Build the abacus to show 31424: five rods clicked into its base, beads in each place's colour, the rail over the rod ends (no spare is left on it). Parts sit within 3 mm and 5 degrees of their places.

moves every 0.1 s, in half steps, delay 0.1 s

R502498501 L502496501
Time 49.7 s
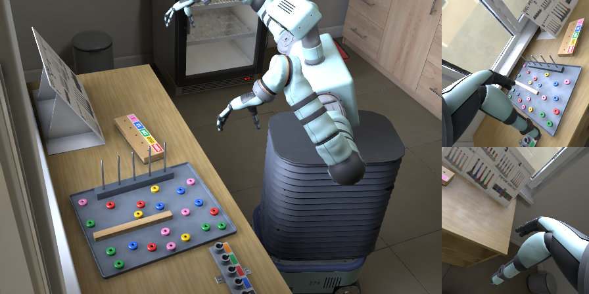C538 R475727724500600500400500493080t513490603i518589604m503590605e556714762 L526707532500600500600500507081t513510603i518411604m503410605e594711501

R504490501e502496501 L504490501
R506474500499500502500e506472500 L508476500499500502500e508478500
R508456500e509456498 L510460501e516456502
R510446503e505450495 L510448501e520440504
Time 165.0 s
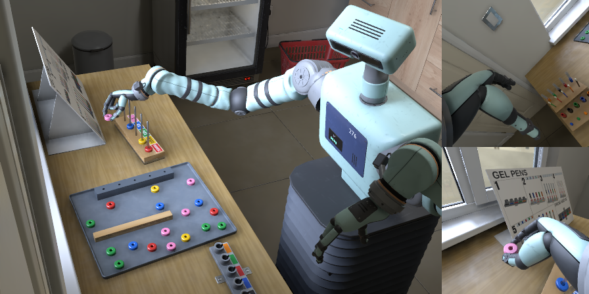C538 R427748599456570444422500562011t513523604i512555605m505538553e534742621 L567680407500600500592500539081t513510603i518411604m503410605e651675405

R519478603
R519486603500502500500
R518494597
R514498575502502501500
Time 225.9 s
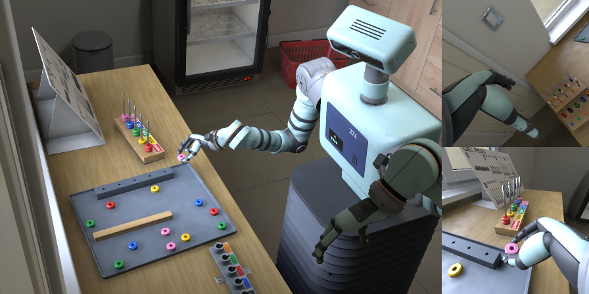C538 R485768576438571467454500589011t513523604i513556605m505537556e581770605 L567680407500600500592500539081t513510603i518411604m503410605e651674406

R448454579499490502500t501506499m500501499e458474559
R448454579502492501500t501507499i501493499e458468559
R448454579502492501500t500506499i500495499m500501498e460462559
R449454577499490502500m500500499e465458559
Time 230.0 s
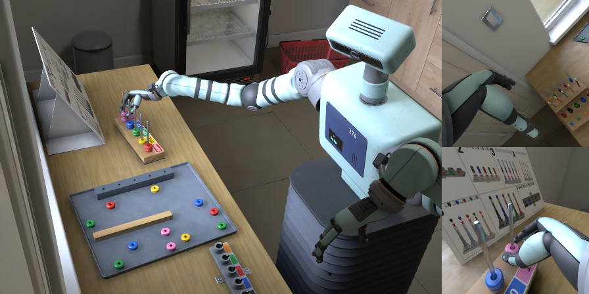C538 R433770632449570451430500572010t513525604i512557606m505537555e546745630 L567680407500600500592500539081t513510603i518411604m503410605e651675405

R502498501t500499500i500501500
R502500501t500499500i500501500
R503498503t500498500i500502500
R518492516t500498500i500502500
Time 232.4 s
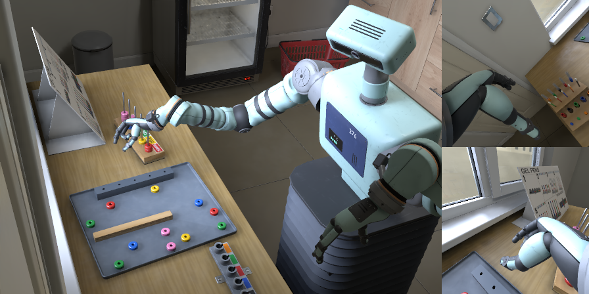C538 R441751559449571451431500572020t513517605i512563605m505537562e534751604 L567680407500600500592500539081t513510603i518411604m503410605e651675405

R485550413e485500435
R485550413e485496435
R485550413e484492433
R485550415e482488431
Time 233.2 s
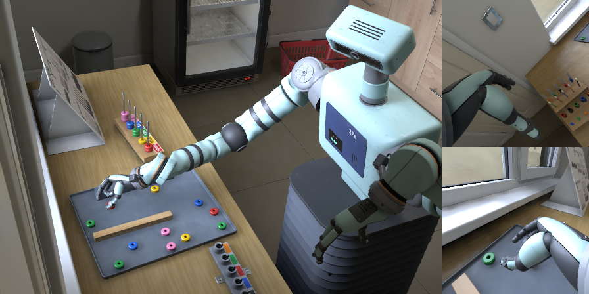C538 R433773521449571451431500572020t513517605i512563605m505537562e527748576 L567680407500600500592500539081t513510603i518411604m503410605e651675405

R501502498
hold
hold
hold
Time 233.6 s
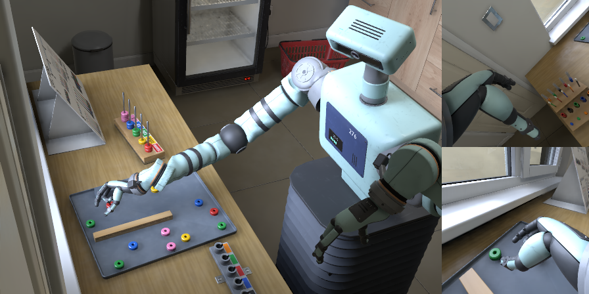C538 R433774518449571451431500572020t513517605i512563605m505537562e527748573 L567680407500600500592500539081t513510603i518411604m503410605e651675405

hold
R501496504
R500496506
hold
R501496502500502500500
hold
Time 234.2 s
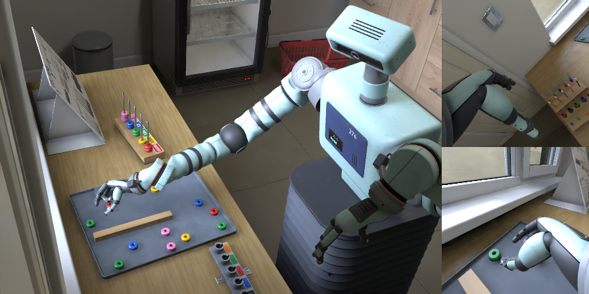C538 R433774519449571451431500572020t513517605i512563605m505537562e527748574 L567680407500600500592500539081t513510603i518411604m503410605e651675405

hold
R486506490
R473516478
R472524475
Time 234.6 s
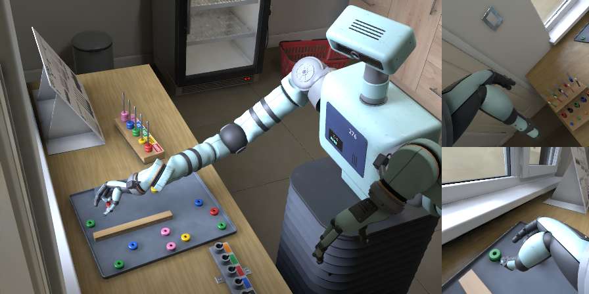C538 R432775518449571452431500573020t513517605i512563605m505537562e526746572 L567680407500600500592500539081t513510603i518411604m503410605e651675405

R475526478
R483524485
R491518495
R498510501
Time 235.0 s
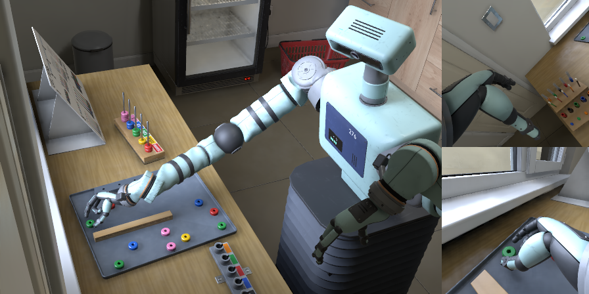C538 R426780513449571452431500573020t513517605i512563605m505537562e522739563 L567680407500600500592500539081t513510603i518411604m503410605e651675405

hold
hold
hold
Rt499503500i500498500
Rt499508500i500492500
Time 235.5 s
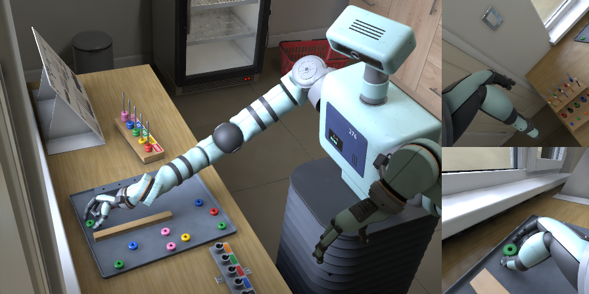C538 R425783512449571452431500573020t513517605i512563605m505537562e522738561 L567680407500600500592500539081t513510603i518411604m503410605e651675405

Rt499504500i500495500
Rt500506499i501495500m500500499
R501492502t500507498i501495499m500500497
R501474504
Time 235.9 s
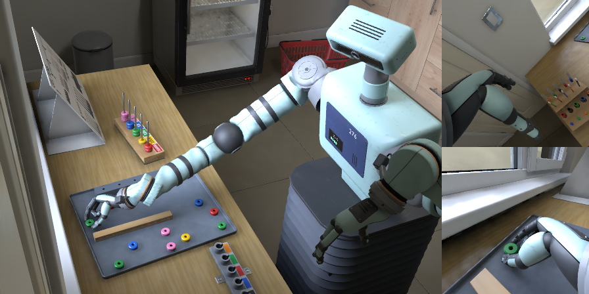C538 R425783512449571452431500573013t513522604i513557605m505537562e522738561 L567680407500600500592500539081t513510603i518411604m503410605e651675405

R503454511i500495499m500500497
R511446541m500500497
R517444573499502502500t500506499i501493498e509536579
R520450591t500507499i501492498m500500497
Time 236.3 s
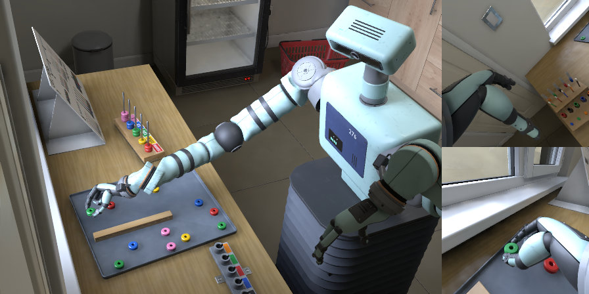C538 R427774518449571452432500573011t513523604i513557605m505537558e523742567 L567681407500600501592500539081t513510603i518411604m503410605e651675405

R520456597500502500500t500509498i501491498
R520458599t501511497i501490497m500500498
R520460599500502500500t501512497i502489497m500500498
R520462599500504500500t501512497i502488497m500500498e518510574
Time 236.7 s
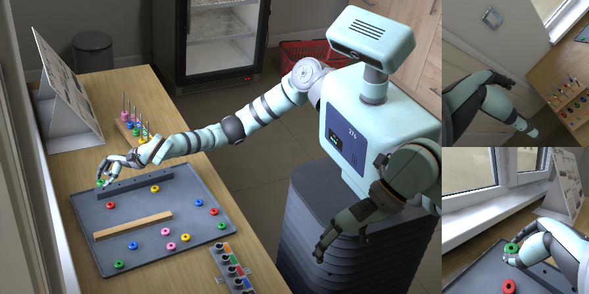C538 R431764539448571452433500574010t513523604i513556605m505537555e527749585 L567680407500600500592500539081t513510603i518411604m503410605e651675405

R520462599500504500500m500501498e518504574
R522462600e520500570
R521460602500502500500e522498569
R519460601500504500500e523492567
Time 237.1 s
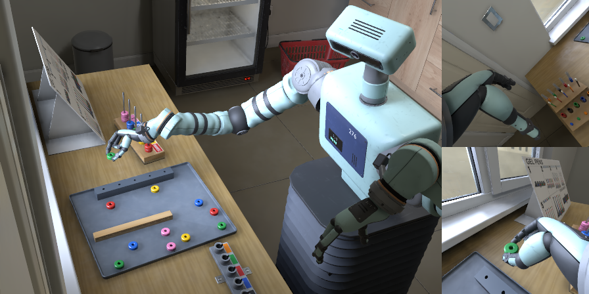C538 R435756560446571454434500575011t513524604i513556605m505538553e531750602 L567680407500600500592500539081t513510603i518411604m503410605e651675405

R519462601
R520462599500504500500
R522462600
R521466602500502500500
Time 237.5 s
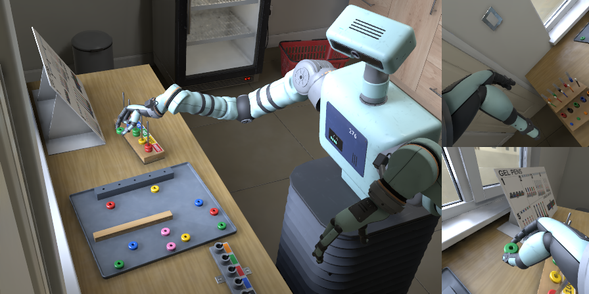C538 R439748582445570455436500577011t513524604i513556605m505538553e537748616 L567680407500600500592500539081t513510603i518411604m503410605e651674405

R521474602500502500500e532478563
R521484602500504500500e537478560
R520492597e539482553
R516498575500502500500e531486536
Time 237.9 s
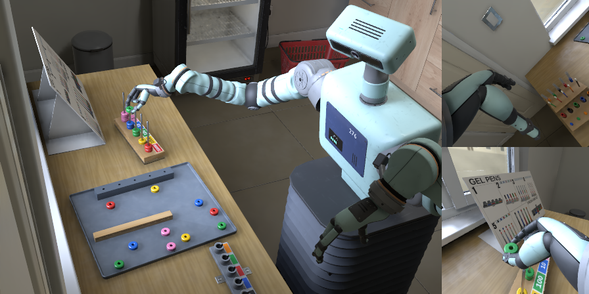C538 R444744604444570456437500578011t513524604i513556605m505538553e545744630 L567680407500600500592500539081t513510603i518411604m503410605e651675405

R511500549
R506500524
hold
R502498501500502500500
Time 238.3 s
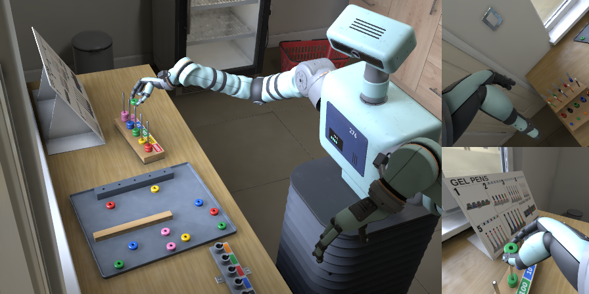C538 R446744613444570456438500578011t513524604i513556605m505538553e550742636 L567680407500600500592500539081t513510603i518411604m503410605e651674406

hold
hold
Rt502512497
hold
R502496499
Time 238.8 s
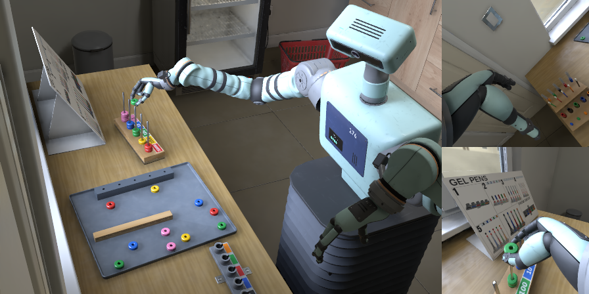C538 R446744613444570456439500579011t513524604i513556605m505538553e550742636 L567680407500600500592500539081t513510603i518411604m503410605e651674405

hold
R502498499
hold
hold
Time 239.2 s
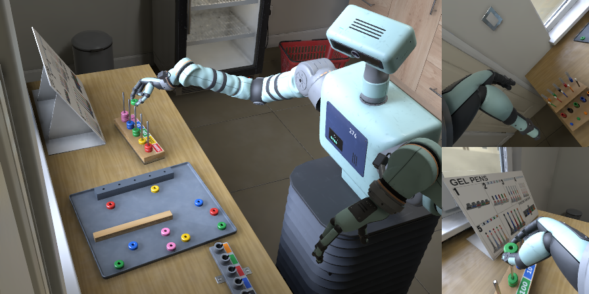C538 R446744613444570456439500579011t514524604i513556605m505538553e550743636 L567680407500600500592500539081t513510603i518411604m503410605e651674405

hold
R502500499507500498500
R503504497511500497500
R503508497511500499500
R502512499506500500500
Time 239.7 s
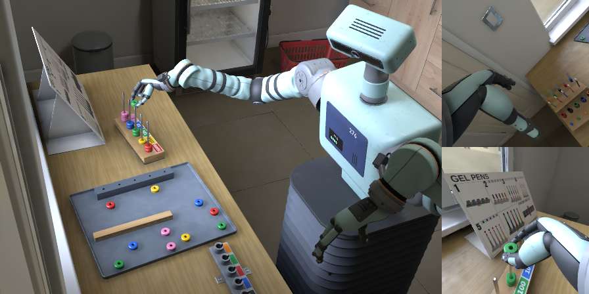C538 R446745612445573460439497579011t514524604i513556605m505538553e550742635 L567680407500600500592500539081t513510603i518411604m503410605e651674406

R502520501
R502530501
R502550501
R502566501
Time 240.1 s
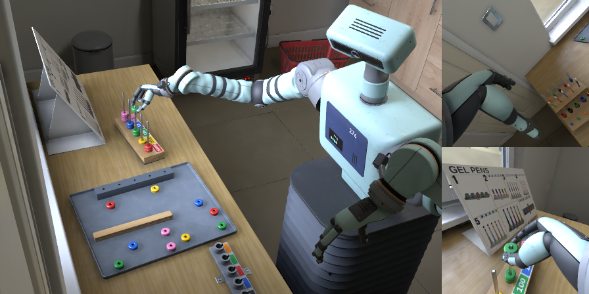C538 R446752612445574462439495579010t514524604i513556605m505538553e551744634 L567680407500600500592500539081t513510603i518411604m503410605e651674405

R502570501
R502564501e513518491
R502548501e510510494
R502528501
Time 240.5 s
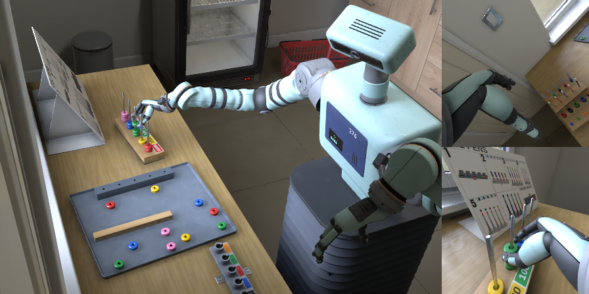C538 R446767612445574462438495579010t514524604i513556605m505538553e555749632 L567680407500600500592500539081t513510603i518411604m503410605e651674405

R502510501
hold
R502496501
hold
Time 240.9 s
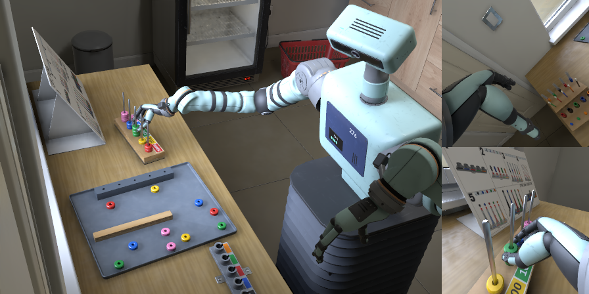C538 R446770612445574462439495579010t514524604i513556605m505538553e556750631 L567680407500600500592500539081t513510603i518411604m503410605e651674406

Rt500509498i501491498
R502498501t500503499i500497499
Rt500499500i500501500
R502500501t500499500i500501500
R506500502t500498500i500502500
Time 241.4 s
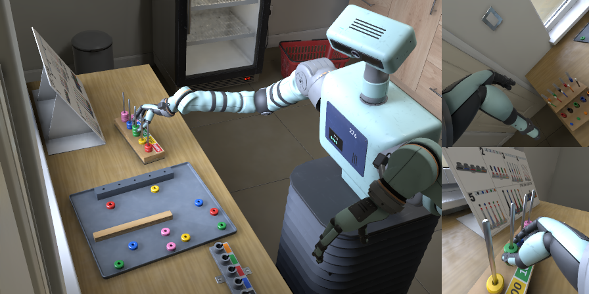C538 R446770612445574462439495579012t514523604i513557605m505538553e556750631 L567680407500600500592500539081t513510603i518411604m503410605e651674406

R521494512t500498500i500502500
R542490520t500496500i500504500
R570494501t500496500i500503500m500500501
R588498475498502501500i500501500m500499504
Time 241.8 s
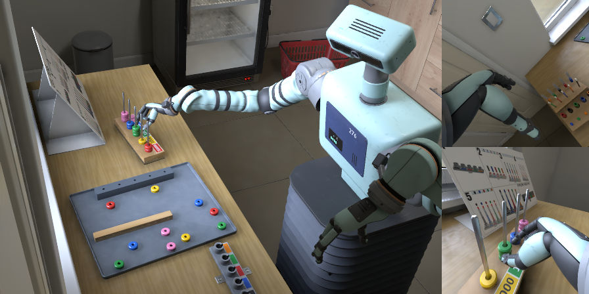C538 R450769615445574462439495579016t514521604i513560605m505538553e560750634 L567680407500600500592500539081t513510603i518411604m503410605e651674405

R590500453t499497500m500498506e567530490
R583502434498502499500i501500500m500499506e557532477
R572504421498502499500t499499500i500501500m500500505e544538461
R563504412e534540447
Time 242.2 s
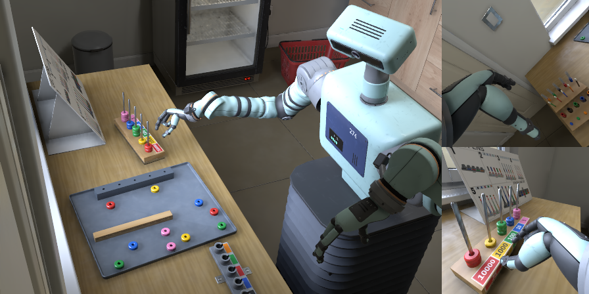C538 R469770605444574462440496580019t513517604i513561605m505536558e575756632 L567680407500600500592500539081t513510603i518411604m503410605e651674406

R559504409498502499500m500500502e529540442
R558502406496502501500e526536437
R559504409m500500501e529534433
R561504411498502499500e532528432
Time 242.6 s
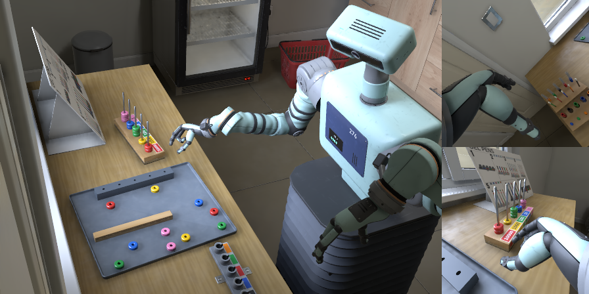C538 R481771588443573462441496581020t513517604i513562605m505536561e582764619 L567680407500600500592500539081t513510603i518411604m503410605e651674406

R563504412498502499500e533522435
R563504412496502499500e533516441
R564504414e521510462
R567504417498500501500e507504481
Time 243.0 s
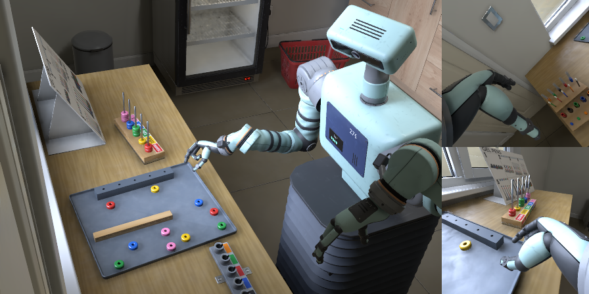C538 R496772566442572462443498582020t513517604i513562605m505536562e590770605 L567680407500600500592500539081t513510603i518411604m503410605e651674406

R569506420498502501500e514506473
R568506422496502499500e528506454
R570504422e536504448
R569504426498500499500e535502452
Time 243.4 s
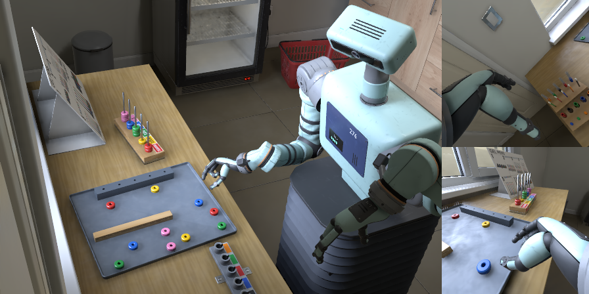C538 R510773548441571462444499583020t513517604i513562605m505536562e594771598 L567680407500600500592500539081t513510603i518411604m503410605e651674406

R553504444e527500462
R535502464498500499500e517498476
R518500482
hold
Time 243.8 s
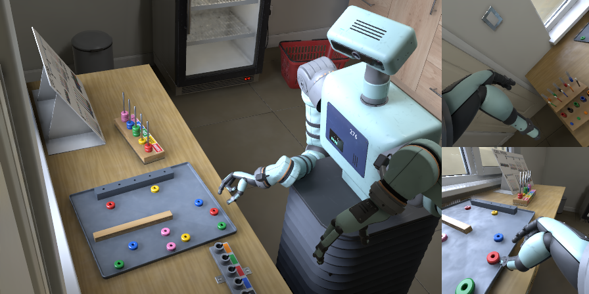C538 R522774535441571462445499584020t513517604i513562605m505536562e600771590 L567680407500600500592500539081t513510603i518411604m503410605e651674406

hold
hold
hold
hold
R501498504
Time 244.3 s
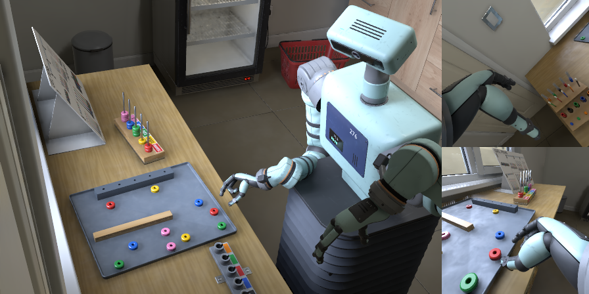C538 R523774534441571461445500583020t513517604i513562605m505536562e600771589 L567680407500600500592500539081t513510603i518411604m503410605e651674406

hold
R499500504
hold
hold
